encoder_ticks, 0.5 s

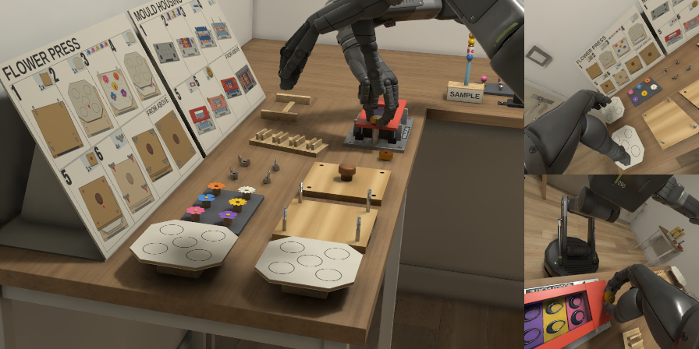R joints 105 40 -95 77 131 -94 -98, 492 -187 863, 0 0 -100, -73 69 0, 17, tips 14 31 124, 24 62 125, 9 64 125, -10 40 63, -21 39 56. L joints 121 64 -76 108 83 -92 42, 500 308 1058, 0 0 -100, -100 0 0, 96, tips 15 12 123, 21 -106 124, 4 -106 125, -13 -107 122, -28 -104 102. Torso joints 176. Base. Camera 333 1354 1340, 23 -90 -37, -97 -25 3
3239,2499,963,2928,3533,975,930,17,14,31,124,24,62,125,9,64,125,-10,40,63,-21,39,56,3420,2779,1187,3271,2994,1005,2529,96,15,12,123,21,-106,124,4,-106,125,-13,-107,122,-28,-104,102,176,0,0,2048

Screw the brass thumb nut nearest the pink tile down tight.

3299,2696,900,3197,3412,1387,1534,1,20,68,106,21,46,118,5,43,115,-10,41,58,-21,40,53,3421,2779,1187,3270,2994,1004,2528,96,15,12,123,21,-106,124,4,-106,125,-13,-107,122,-28,-104,102,175,0,0,2048
